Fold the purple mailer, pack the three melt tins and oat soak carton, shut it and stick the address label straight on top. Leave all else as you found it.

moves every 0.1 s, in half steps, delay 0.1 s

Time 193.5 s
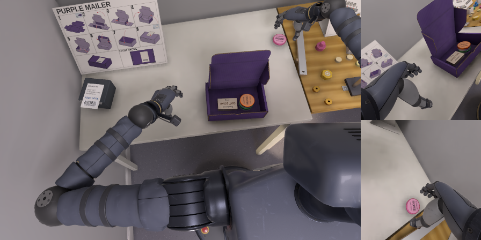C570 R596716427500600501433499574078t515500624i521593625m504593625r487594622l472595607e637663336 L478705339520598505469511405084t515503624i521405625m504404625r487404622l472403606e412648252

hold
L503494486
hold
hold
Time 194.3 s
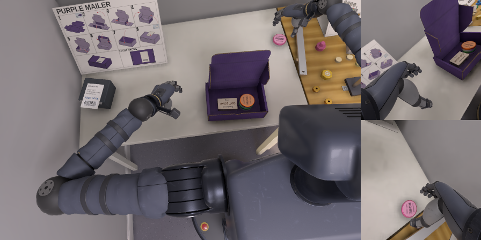C570 R596718431500600500433500574078t515500624i521593625m504593625r487594622l472595607e636663339 L478706343520598505469511405084t515503624i521405625m504404625r487404622l472403606e411649254

hold
R500532502
R502560500t500505500i500495500m500495500r500497500l500496501
R500570498t500506500r500496500l500496502
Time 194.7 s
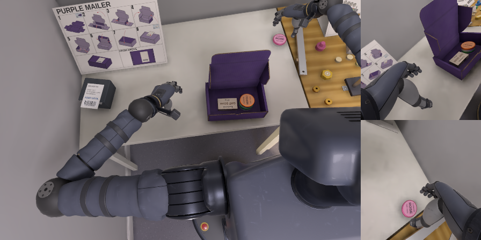C570 R596719430500600500433500574078t515500624i521593625m504593625r487594622l472595607e635663339 L478706342520598505469511405084t515503624i521405625m504404625r487404622l472403606e411649254

R500560498i500495500m500495500r500496500l500496501
R500546498t500505500i500495500m500495500r500496500l500492501
R500532498t500505500i500495500m500495500r500496500
R498516500t500505500i500495500m500495500r500496500l500494500
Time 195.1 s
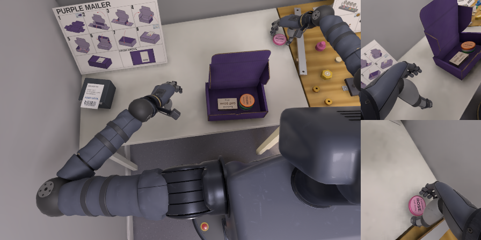C570 R596733430500600500433500574064t515507624i521586625m504586625r487589622l473586609e630669338 L478706342520598505469511405084t515503624i521405625m504404625r487404622l472403606e411649254

R500506500t500505500i500495500m500495500r500495500l500495500
Rt500505500i500495500m500495500r500495500l500495500
Rt500499500i500499500m499495500r500495500l500494500
Rt500503500i500499500m499500500r500493500l500499500
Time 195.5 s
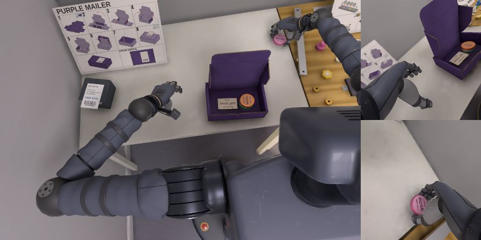C570 R596734430500600500433500574056t515511624i521582625m504581625r487583622l473579609e629669338 L478706342520598505469511405084t515503624i521405625m504404625r487404622l472403606e411649254

Rt500509500i500497500
Rt501515499i500494500m500499500
hold
Ri500491499m501495499r500499500l500499500
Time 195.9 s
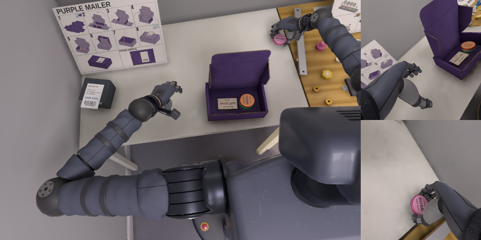C570 R596734430500600500433500574054t515513624i521582626m504583625r487577622l473579609e629669338 L478706342520598505469511405084t515503624i521405625m504404625r487404622l472403606e411649254

Rt500512499i500490499m501494499r500498500
hold
Rl500499500
R500496500
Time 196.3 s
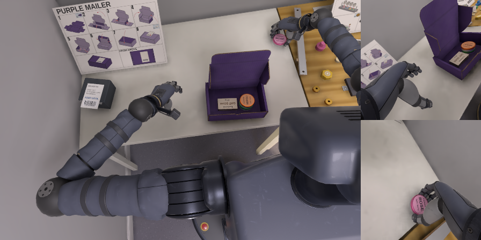C570 R596734430500600500433500574054t515513625i521581625m504582625r487575622l473578609e629669338 L478706342520598505469511405084t515503624i521405625m504404625r487404622l472403606e411649254

R500474500
R502450498
R507434487
R509426477
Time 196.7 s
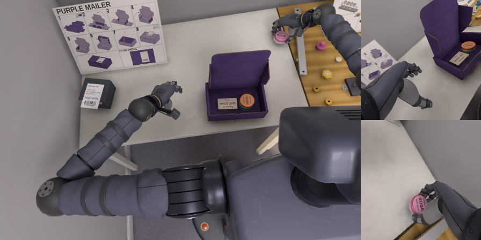C570 R596727430500600500433500574054t515513625i521581625m504582625r487575622l473578609e632667338 L478706342520598505469511405084t515503624i521405625m504404625r487404622l472403606e411649254

R510422471e558472483
R507426473
R506454481
Rt502513498i499492499
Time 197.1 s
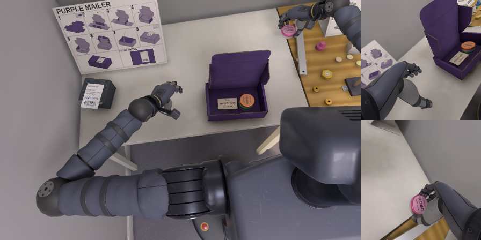C570 R598711424500600501433500574054t515513625i521581625m504582625r487575622l473577609e645662334 L478706342520598505469511405084t515503624i521405625m504404625r487404622l472403606e411648254

hold
R500500502
hold
hold
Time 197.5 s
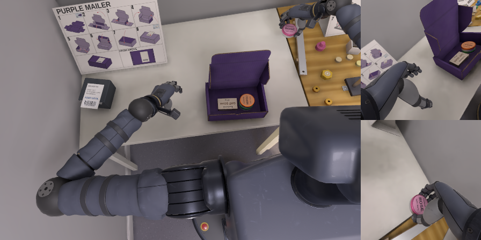C570 R598711424500600500433500574054t516513624i521581625m504581625r487575622l473578609e645662334 L478706342520598505469511405084t515503624i521405625m504404625r487404622l472403606e411649254

R500498500
hold
R500498500
hold
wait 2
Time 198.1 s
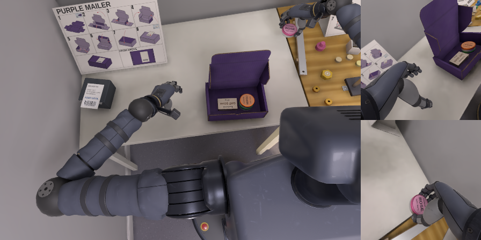C570 R598711424500600500433500574054t516513624i521581625m504581625r487575622l473578609e645662334 L478706342520598505469511405084t515503624i521405625m504404625r487404622l472403606e411648254

B496500500
Rt500513499 B484500500
B468500500
B455500500
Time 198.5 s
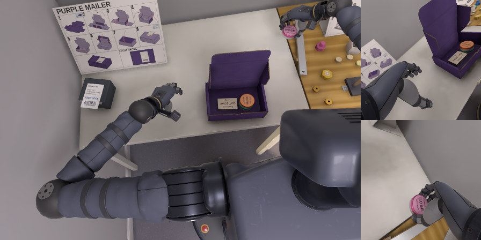C570 R599712419500600499433501574054t515513624i521581625m504581625r487575622l473578609e646662327 L478707337520598504469510405084t515503624i521405625m504404625r487404622l472403606e412649248

B452500500
B457500500
B470500500
B486500500
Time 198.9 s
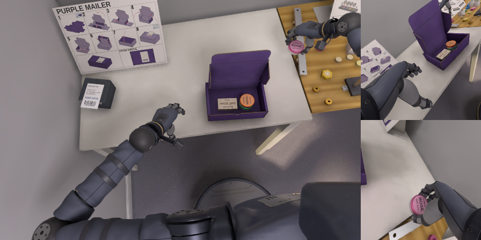C570 R601710398500600501433499574054t515513624i521581625m504581625r487575622l473577609e648662310 L481705316520598506469512405084t515503624i521405625m504404625r487404622l472403606e414648230

hold
hold
hold
hold
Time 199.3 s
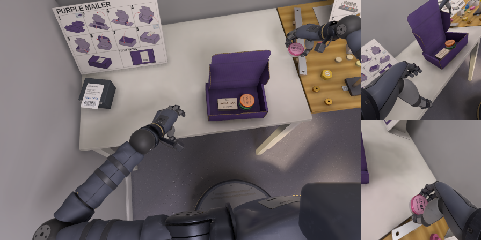C570 R601712399500600500433500574054t515513624i521581625m504581625r487575622l473577609e648662309 L481706318520598505469511405084t515503624i521405625m504404625r487404622l472403606e414649230

hold
hold
hold
hold
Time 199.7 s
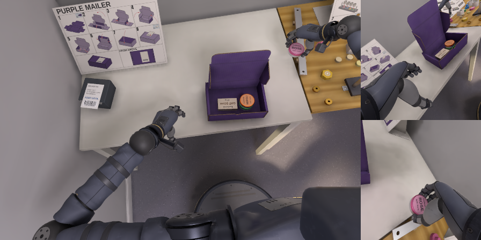C570 R601711399500600500433500574054t515513624i521581625m504581625r487575622l473577609e648662309 L481706317520598505469511405084t515503624i521405625m504404625r487404622l472403606e414648229

hold
R485498460500508500500
R473498423500516500500
R467500408500518500500
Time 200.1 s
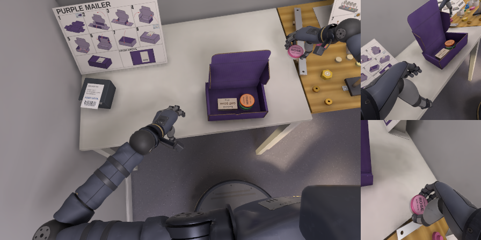C570 R599711394500600500436500577054t515513624i521581625m504581625r487575622l473577609e650662307 L481706317520598505469511405084t515503624i521405625m504404625r487404622l472403606e414648229

R467500408500518500500
R465500409500518500500
R463500409498518502500
R463498409498518502500
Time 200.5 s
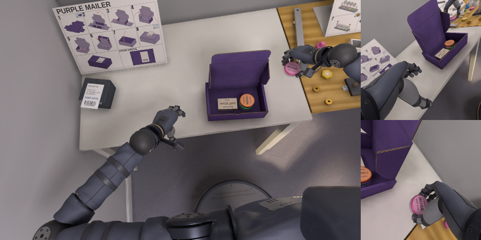C570 R592711374500600501447499585054t515513624i521581625m504581625r487575622l473577609e661664297 L481706317520598505469511405084t515503624i521405625m504404625r487404622l472403606e414649229

R467498410498518500500
R467500410500518500500
R465500411500518500500
R459500418498518502500
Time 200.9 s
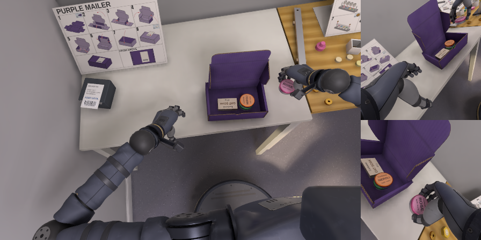C570 R585711355500600501459499591054t515513624i521581625m504581625r487575622l473577609e665667291 L481706317520598505469511405084t515503624i521405625m504404625r487404622l472403606e414649229

R451500429498518502500e478524508
R442500442498518500500
R433500456500516500500
R422500472498516500500
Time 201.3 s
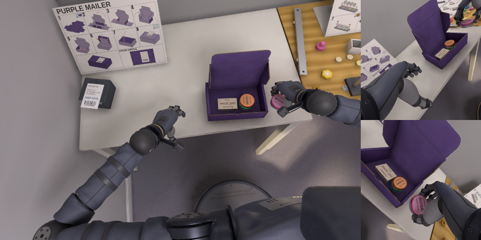C570 R572711339500600501473499596054t515513624i521581625m504581625r487575622l473577609e657675293 L481706317520598505469511405084t515503624i521405625m504404625r487404622l472403606e414649229

R413500485498518500500
R405500493500518500500
R404500499500516498500
R410504513500512498500e397514535
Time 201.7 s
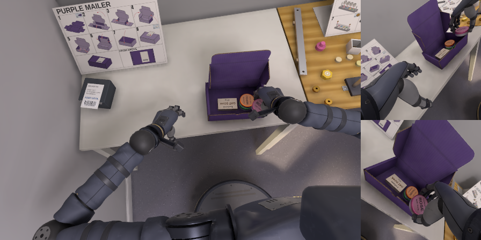C570 R555711337500600500484500599054t515513624i521581625m504581625r487575622l473577609e641682300 L481706317520598505469511405084t515503624i521405625m504404625r487404622l472403606e414649229

R417506526500510500500e410504531
R424512544e422498525
R430516553
R443526550
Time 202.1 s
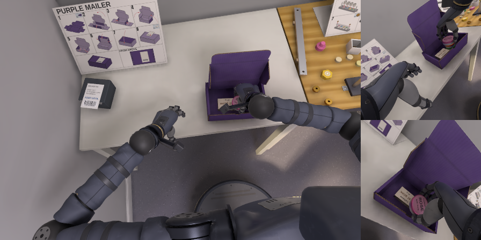C570 R538713344500600500490500600054t515513624i521581625m504581625r487575622l473577609e620684306 L481706317520598505469511405084t515503624i521405625m504404625r487404622l472403606e414649229

R460538539
R479550524
R494558509t500510499i500494500m500497500
R502550500t500503500i500498500m500499500
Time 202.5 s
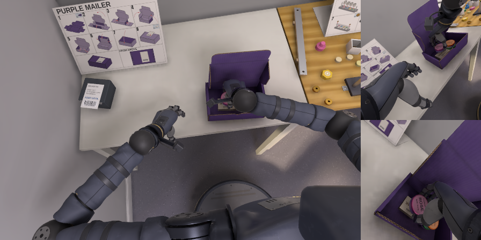C570 R530724351500600500490500600054t515513624i521581625m504581625r487575622l473577609e610686306 L481706317520598505469511405084t515503624i521405625m504404625r487404622l472403606e414649229

R502534500t500499500i500501500m500501500r500501500l500501500
R502518500t500498500i500502500m500502500r500503500l500503500
Rt500497500i500503500m500503500r500504500l500504500
Rt500496500i500504500m500504500r500505500l500505500
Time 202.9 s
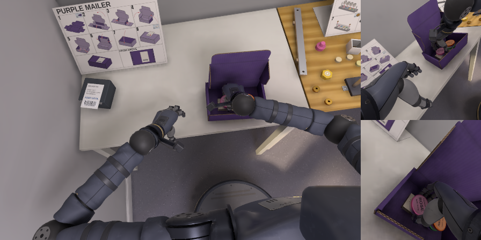C570 R530729351500600500490500599059t515510624i521584625m504584625r487578622l473580609e611687305 L481706317520598505469511405084t515503624i521405625m504404625r487404622l472403606e414649229

Rt500493500i500505500m500505500r500512500l500509500
Rt500495500i500504500m500504500
R500500500
R500494500t500498500i500503500m500503500r500504500l500503499 L502498502t500496500i500504500m500504500r500504500l500501501
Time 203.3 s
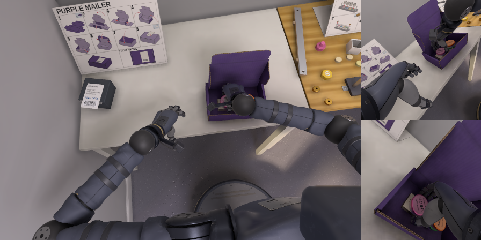C570 R530729351500600500490500599069t515504624i521588625m504589625r487589622l473589609e611687305 L481706317520598505469511405084t515503624i521405625m504404625r487404622l472403606e414649229

R500460498t500498500l500504499e501484515 L505496513502498500500t500490500i500505500m500510500r500505500l500508503
R504426493e504474521 L511492525506496501500t500488500i500509500m500512500r500509500l500509503
R523428478e522480515 L514490531506496501500t500489500i500512500m500512500r500512500l500512502
R542450462r500498499l500498501 L516488534505496503500t500489500i500512500m500512500r500512500l500510500
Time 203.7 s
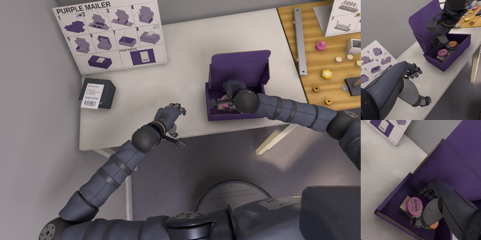C570 R532717349500600500490500599073t515502624i521591625m504591625r487591622l473593608e613684308 L482705322520598508471513405061t515491625i521414625m504416625r487414622l473414610e416655232

R561470449t500505500i500497500m500499500 L516488532505496503500t500490500i500512500m500511500r500512500
R572480445498500502500t500503500m500497500r500498500 L516488532506494501500t500491500i500505500m500505500r500505500l500502499
R582486459496504507500t500505500i500495500m500495500r500497500l500497501 L516490532506494501500t500498500i500505500m500503500r500505500l500503500
R588490477493508515500i500498500m500499500 L514490533507496504500t500497500
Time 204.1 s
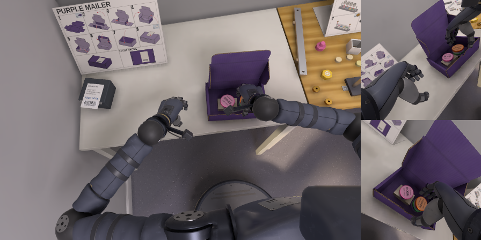C570 R546712339497600500491500600067t515506624i521587625m504588625r487588622l473590609e628685303 L486702329518598513475517405041t515481625i521425625m504425626r487424622l473421609e420665238

R595492496490510520500t500508500i500496500m500498500e609490456 L514490533507496504500t500498499i500503499m500503499
R598494509489512524500t500501500i500499500e614480449 L516490532506496501500t500498500i500501500m500501500
R601494514488514528500t500505500i500496500m500497500e614472439 L516490532506496501500
R601496514488514528500t500497500i500501500m500499500 L514490531506496501500
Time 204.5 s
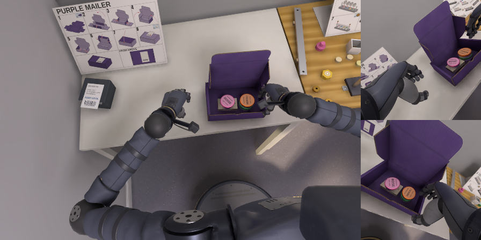C570 R566710340479598493499507600060t515510625i521584625m504586625r487587621l473589609e651681292 L489700336516597518477521405037t515479624i521427625m504427625r487426622l473424610e424671244

R599494514491512527500 L514490531505494503500
R593496515491512527500t500497500 L518488530507494504500t500499500m500501500r500502500l499502500
R562498525487514526500 L541488520508494502500t500495499i500503499m500502499
R528502534483516523500 L565486511508492502500t500498500i500502500m500502500r500502500
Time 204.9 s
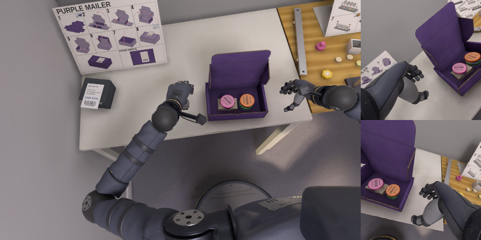C570 R584709343459591488506516599062t515508625i521586625m504586625r487587621l473589609e669673280 L494698342513596523481525405035t515478624i521428625m504428625r487428622l472425610e429678251

R509504538481518523500 L576484507510490502500t500496500i500502500m500501500l500501500
R507504538481518523500 L578484507510488502500t500501500
R509504536481516523500 L578482505509488504500
R509502535481516523500 L581480504509490504500t500502500
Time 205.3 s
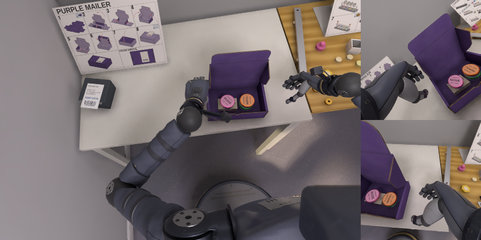C570 R585709351443580482515532594062t515508625i521586625m504586625r487587621l473589609e668674281 L510694344509595530488531406032t515476624i521429625m504429625r487428622l472426610e444689262

R509504536481516523500 L580482506510490502500
R507504538481518523500 L578484505510490502500
R504506540481518523500 L576484505510490502500e578520546
R502506539481518523500 L576484505510490502500e578512546
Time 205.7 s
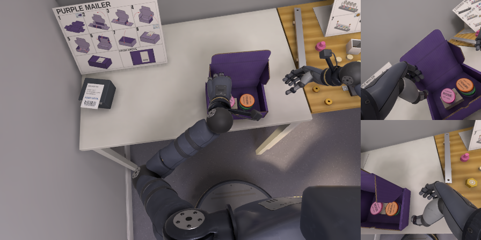C570 R586710359428566479519548586062t515508625i521586625m504586625r487587621l473589609e664676283 L527690346505592538495538408033t515477624i521429625m504429625r487428622l472426610e461695272

R500506539481518523500 L576482507510490502500e581508543
R497506536482518521500 L574482509509490504500e580504536
R493506535482518521500 L563474513512490502500e569496534
R491508535482518519500 L549468518514492501500
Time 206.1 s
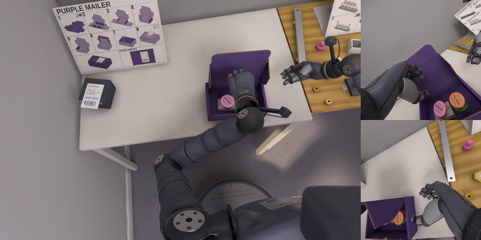C570 R585710367415550482521563575062t515508625i521586625m504586625r487587621l473589609e659679286 L542686348500589545501545411033t515477624i521429625m504429625r487428622l472426610e477696280

R489508535484518519500 L536458525518496502500
R485508536484516517500 L524452531520498502500
R482510537484518519500 L513446537522498500500
R480508539482520519500 L506442540525500499500
